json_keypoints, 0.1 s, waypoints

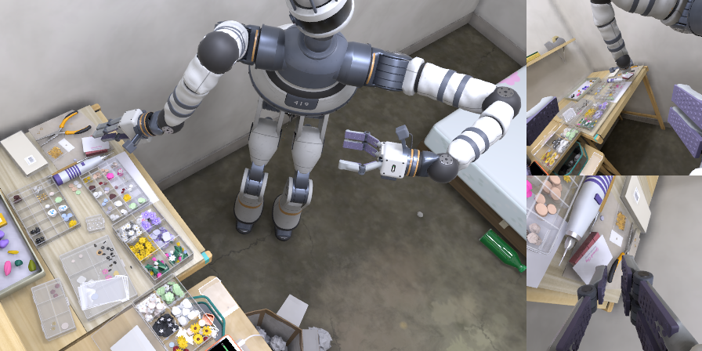R 268 -521 71, -6 -82 -57, -10 -56 82, 17. L 356 89 298, -11 -98 -15, -90 16 -41, 120. Camera 1114 -130 1285, -55 4 -83, -12 98 13
{"right": {"points": [275.2, -422.3, 139.4, 270.1, -510.5, 56.1, 266.4, -531.3, 86.5]}, "left": {"points": [368.9, 206.4, 316.1, 293.2, 99.9, 268.9, 418.5, 77.1, 326.9]}}

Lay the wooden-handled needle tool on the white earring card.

{"right": {"points": [288.7, -472.8, 167.0, 305.2, -536.7, 65.1, 290.7, -563.5, 86.2]}, "left": {"points": [368.5, 206.4, 316.4, 292.8, 100.0, 269.1, 418.2, 77.1, 327.1]}}
